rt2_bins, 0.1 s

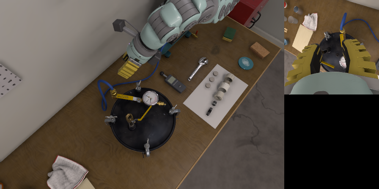R 752 231 624, 55 2 -84, -28 -94 -20, 39. Camera 736 534 1112, -4 -38 -92, -99 11 0

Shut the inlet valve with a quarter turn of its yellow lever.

0 128 128 123 128 128 128 147
